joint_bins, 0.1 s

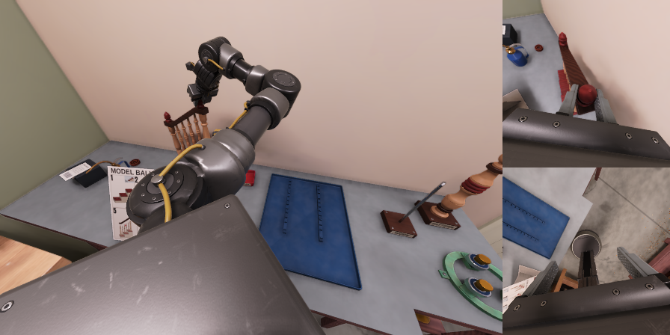R joints 139 14 -102 99 -84 47 172, 444 -108 565, 0 0 -100, 0 -100 0, 110. L joints 97 26 68 94 67 -11 -112, 269 847 466, -7 71 -70, 99 11 0, 31. Torso joints 938. Base. Head 60 42. Camera 92 72 758, 37 64 -67, 87 -50 0

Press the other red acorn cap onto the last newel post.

128 127 128 127 128 128 128 255 127 128 129 127 127 127 129 3 128 128 128 128 128 128
